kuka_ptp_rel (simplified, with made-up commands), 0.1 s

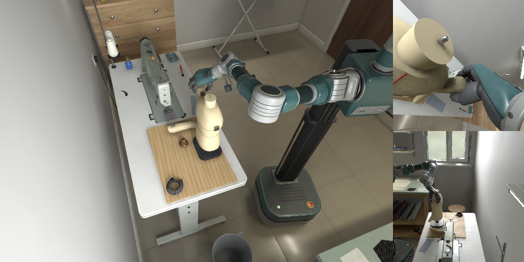R joints 115 58 76 115 -56 -59 -110, -164 -630 315, -39 -2 -92, 3 -100 1, 46, tips 18 26 126, 24 84 127, 4 91 126, -12 91 122, -28 92 108. Torso joints 756. Base. Camera 729 -730 1102, -63 5 -78, 7 100 1

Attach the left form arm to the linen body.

PTP_REL {A1 -0.04, A2 -0.21, A3 0.20, A4 0.24, A5 0.11, A6 0.11, A7 -0.13}
GRIP(31.2)
